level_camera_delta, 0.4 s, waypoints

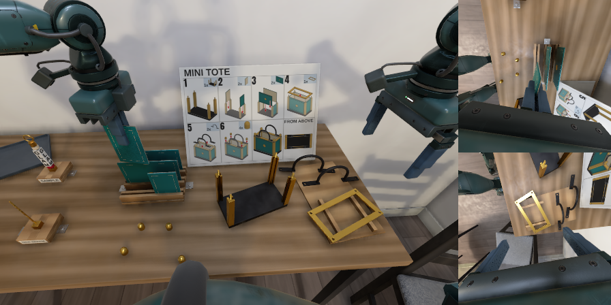R 303 279 307, 0 100 0, -16 0 99, 110. L -217 289 351, 0 100 1, 14 -1 99, 3. Base. Head -9 43. Camera 522, 0 69 73, 100 0 0

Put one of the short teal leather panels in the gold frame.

R500500500 L601497482499558501497 B500500500 E500500
